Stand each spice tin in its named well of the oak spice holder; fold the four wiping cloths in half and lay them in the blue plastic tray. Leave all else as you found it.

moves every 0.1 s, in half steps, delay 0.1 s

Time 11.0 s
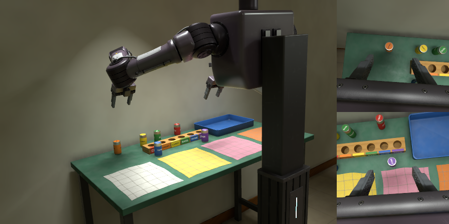C513 R554579663473587542583500555076e632575591 L435576632473587542583500556076e458525529

R503518499e493520500 L506516499e499516504
R503530499e493534503 L504528498e499532504
R503540499e496542502 L503540499e501542506
R503550499e500542500 L503550499e502546504
R501550498e501540498 L503548499e502544504
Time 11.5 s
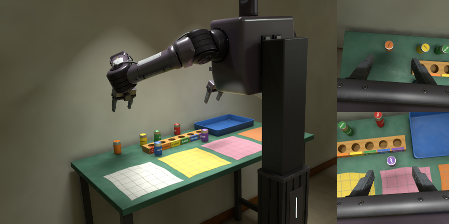C513 R555587664473587542583500555076e632584590 L436584632473587542583500556076e458534529

R504542498e497540501 L503540499e501540503
R504538498e496542502 L504536498e499540504
R503538499e493542503 L504536498e501542506
R503538499e493540503 L503538499e501542506
R503538499e496540502 L503538499e501540506
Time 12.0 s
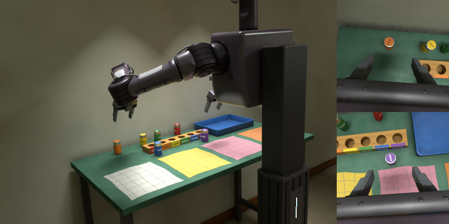C513 R555599663473587542583500555076e632595590 L436596632473587542583500556076e458545529

R503538499e496540502 L503538499e501540506
R503538499e496540502 L503536499e501540506
R503538499e496540502 L503536499e501540506
R501538498e496540502 L503536499e499540504
R501538498e496540502 L503536499e499540504
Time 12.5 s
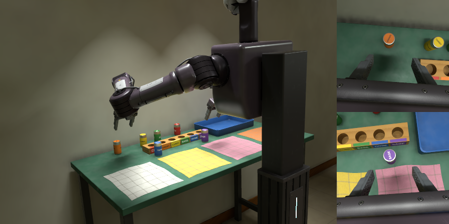C513 R555610663473587542583500555076e632606590 L436608632473587542583500556076e458556529

R503532499e492540504 L503532499e499538504
R503520499e488538507 L501520498e498532506
R503508499e492520504 L502506497
Re496504502 L504498498
hold
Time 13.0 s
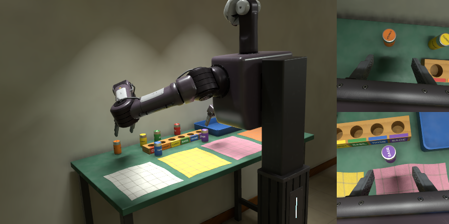C513 R554616664473587542583500555076e631613591 L435614632473587542583500556076e457562529

hold
hold
R498506503499500502497 L497506505499500502497
R493510507499500502494 L490512510
R485520514 L480520518
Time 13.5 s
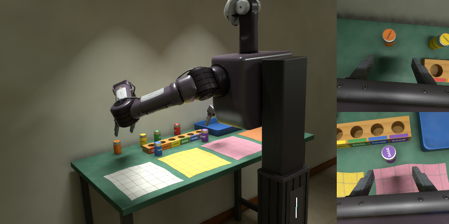C513 R554617664472587541583500556076e630613591 L435615633472587541583500555076e458563531

R480528523500500500490 L473528525500500500492
R476532525 L471536529
R476534525 L470538530
R481532521 L474536528
R487532515 L479534524
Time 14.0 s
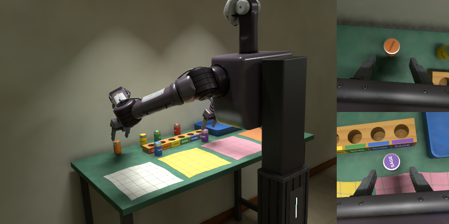C513 R547626670472587541583500555066e627613594 L427624641473587541583500555067e460565539

R491530513 L485534519501502503500
R493528514 L489532517
R494526513 L494528513
R496522509 L496522509
R497512505 L497514505
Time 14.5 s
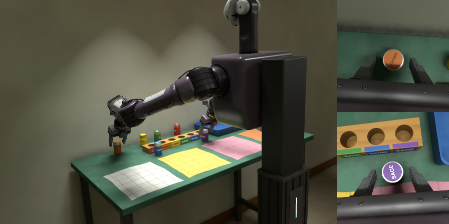C513 R544634674472587541583500555066e626613595 L422633646472587541584501555067e462567544

R499506502 L499508504
hold
hold
hold
hold
R503500499500500500495 L504498498500500500495
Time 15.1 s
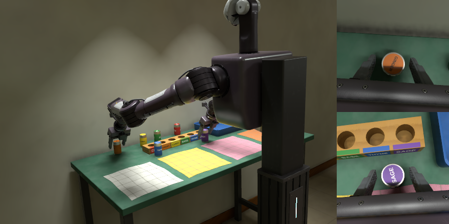C513 R544635675472587541583500555066e625613595 L422635647472587541584501555067e463567545

hold
R503498499500500500495 L503498499500500500495
hold
L503498499500500500495
R501500498500500500495
hold
R503498499500500500495 L503496499500500500495
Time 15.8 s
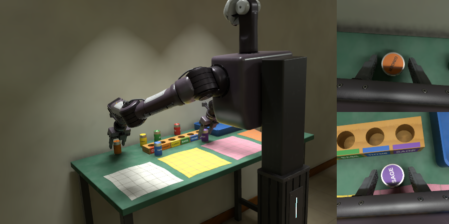C513 R544635675472587541583500556061e625613596 L422635647472587541584501555062e463567545

hold
L502498497500500500495
R503500499502500501495 L502498497
L503498499502500501495
R503500499500500500495 L503498499
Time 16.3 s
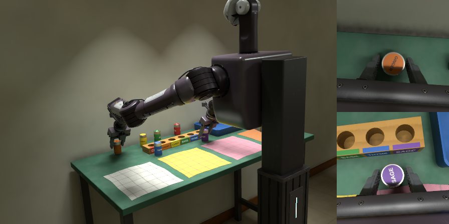C513 R544635675472586542583500556051e626613595 L422635647472587542584501555047e463567545

L502498497500500500495
R501498498499500502495
L503498499500500500495
R501498498500500500495
R503500499 L503498499500500500495
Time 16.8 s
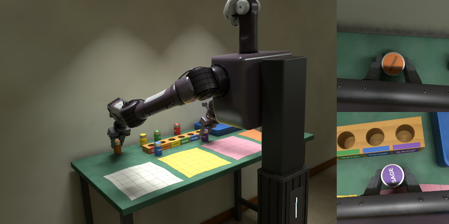C513 R544635675472587541583501556039e625613595 L422635647472587542584500555039e463567545

R503500499500500500495
L503498499500500500495
R503500499500500500495 L503498499500500500504
R503500499500500500504
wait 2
R503494499 L504488498
R503486499 L505476496
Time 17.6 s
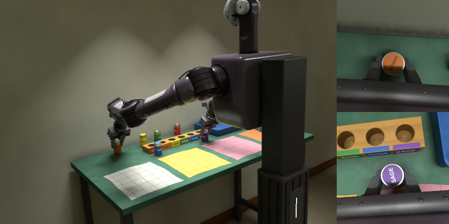C513 R544635675472587541583500556039e625613595 L422635647473587541584500555039e463567545

R501472498 L505456496
R501462498 L508444496
R503458499 L521444495
R503460499 L538454494
R502462504 L565470496e497498493
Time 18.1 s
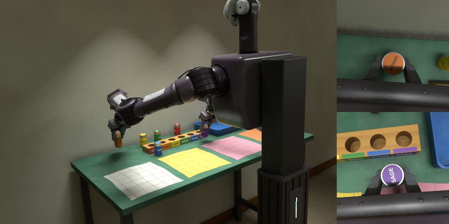C513 R544626675472587541583501556039e623613597 L426622646472587542584500555039e461564543

R499466512 L588484499e502508497
R496476527 L596492497e506514502
R492488540 L597494500e508512510
R489496548 L593496512
R490498554 L591500523
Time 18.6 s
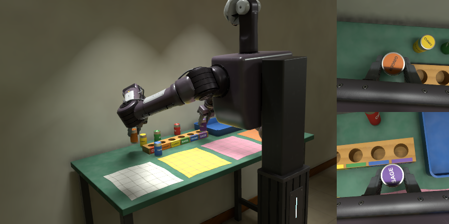C513 R542621683472587541583500556039e615612602 L451620646472587542584500555039e462567543

R489498555 L590502532
R490498554 L588502538
R491502545 L588502538
R494506534 L585502536
R497510522 L572506529
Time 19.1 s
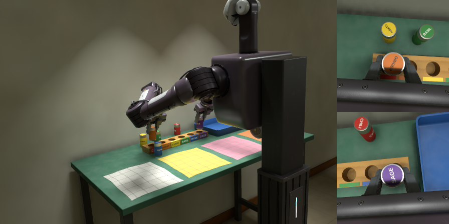C513 R539622697472587541583501556039e607609609 L474621657472587541584500555039e470571557

R499510509 L556510524
R500512500 L533514512
R501510498 L513514502
R501506498 L504510498e501498503
R501502498 L501506498e499494502
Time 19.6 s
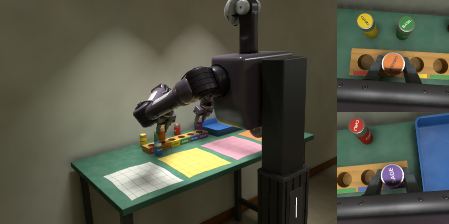C513 R538625699472587541583501556039e607609609 L483625660472587542584500555039e474573562

hold
hold
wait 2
R501498496 L501498496
R501496496
hold
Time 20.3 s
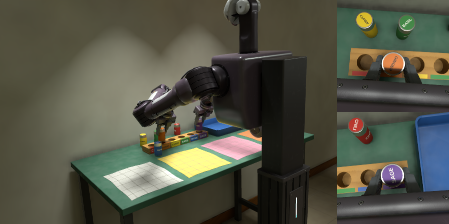C513 R538625699472587541583501556039e607609609 L482625660472587542584500555039e474572561

L499496497
R499498497
hold
hold
R501502498 L502502497
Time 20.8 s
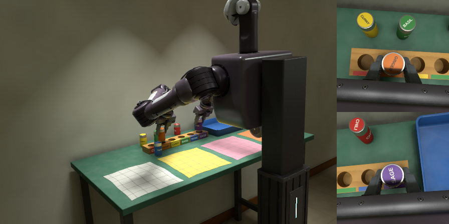C513 R538625698472587541583501556039e607608609 L482625660472587542584500555039e474572561

R501504498 L502504497
R501506498 L501508496
R501508498 L501508496
R501508498 L501508498
R501508498 L501506498
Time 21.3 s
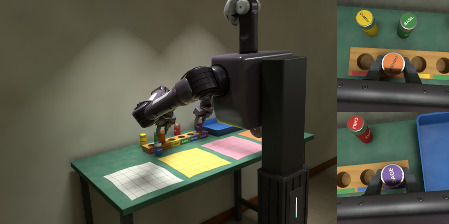C513 R538627698472587541583501556039e608609609 L482627660472587542584500555039e474573560

R501508498 L501508498
R501508498 L501508498
R501508498 L501508498
R501510498 L502508497
R502508497 L502508497
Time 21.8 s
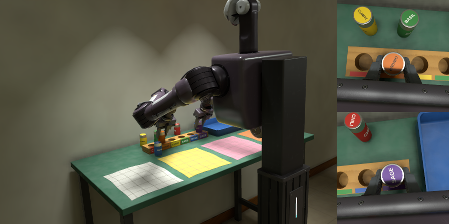C513 R538630699472587541583501556039e608609608 L482630660472587541584500555039e474574560

R501508496 L501506498
R499508497 L499508497
R501508498 L501508498
R501508498 L501508498
R501508498 L502506497
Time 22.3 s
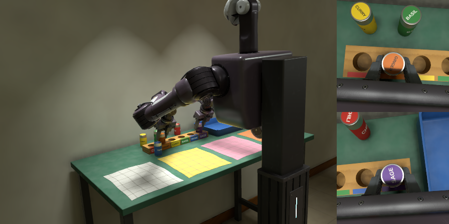C513 R538633698472587541583501556039e609609607 L482633660472587542584500555039e474575559

R501506498 L501506496
R501510498 L499510497
hold
R500500500 L501500498500500500500
hold
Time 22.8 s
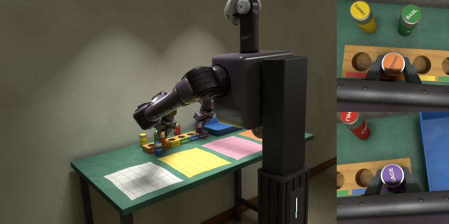C513 R538633698472587542583500556039e609609608 L482633660472586542584500555039e474575559

R501500498500500500500
hold
hold
hold
R501500498500500500513 L499500497497500501513
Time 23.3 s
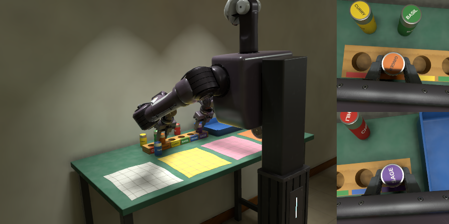C513 R538633699472586542583500556039e609609608 L482633660472586542584500555039e474575559

hold
hold
hold
hold
R501498498 L501498498
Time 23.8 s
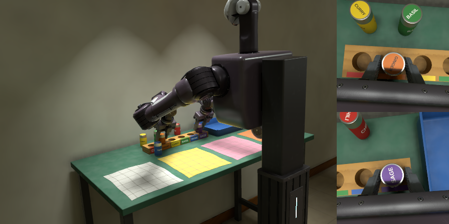C513 R538634699472586542583500556052e609609607 L482634660472587541584501555052e474575559

hold
hold
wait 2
R501488498 L501490498
R502476497 L502478497
R502460497 L503462495503498499500
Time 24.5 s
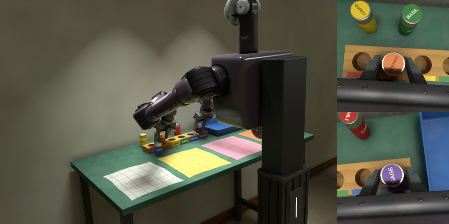C513 R538631698472586542583500556052e609609608 L482631660472587541584501555052e474574560

R501446496 L503450495
R491444499498502499500 L498446496
R475454505498502499506 L488452499500500500506
R450476517 L461472507
R425496524500498500511 L434492511500500500512
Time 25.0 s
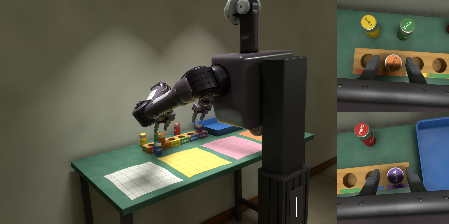C513 R534620699473587541584500555052e604606614 L480620660472586542583500555052e473571561

R413502528 L421500514
R414502526500500500514 L421504514500500500514
R424506523 L438510513
R437512522502500501500 L455518513
R459524521 L474526514
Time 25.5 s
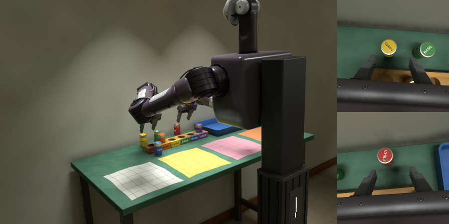C513 R512621707473587541583500555066e590595625 L461622664472587542583500555066e470568560

R479534517 L485534514
R490540515 L493536514
R493540514 L495534514
R494532513 L495528511
R494524508 L494522508
